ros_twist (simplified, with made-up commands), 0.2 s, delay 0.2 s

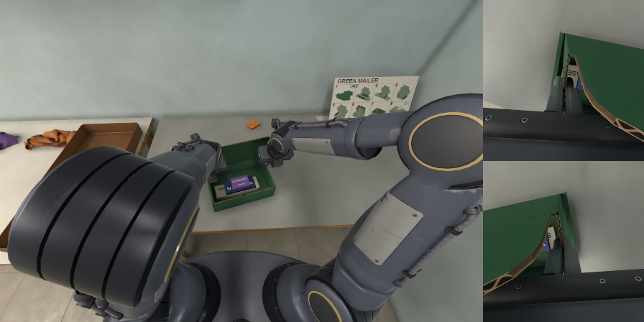R 473 -101 168, 35 10 -93, 18 -98 -3, 2. L 411 113 169, 34 10 -93, 37 -93 3, 2. Base. Head 0 52. Camera 47 -1 721, 61 0 -79, 0 -100 0

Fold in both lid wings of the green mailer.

right_twist: {linear: {x: -0.013, y: 0.001, z: -0.013}, angular: {x: 0.04, y: -0.09, z: 0.00}}
right_gripper: {position: 0.000}
left_twist: {linear: {x: -0.009, y: -0.003, z: -0.013}, angular: {x: 0.04, y: -0.15, z: -0.02}}
left_gripper: {position: 0.000}
cmd_vel: {linear: {x: 0.000, y: 0.000}, angular: {z: 0.00}}
head: {pan: 0.00, tilt: 0.00}
